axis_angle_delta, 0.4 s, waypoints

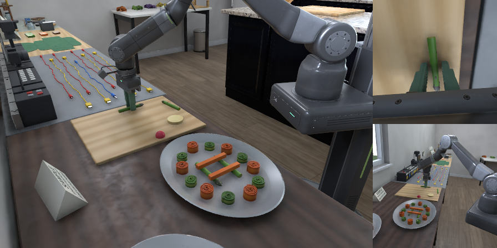R 709 -164 25, 0 0 -100, 45 -89 0, 24. Camera 631 793 461, -12 -87 -49, -99 15 -2

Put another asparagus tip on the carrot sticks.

position: 0.0 0.0 0.0; rotation: 0.99 -0.17 -0.04 0.5; gripper: 1.7
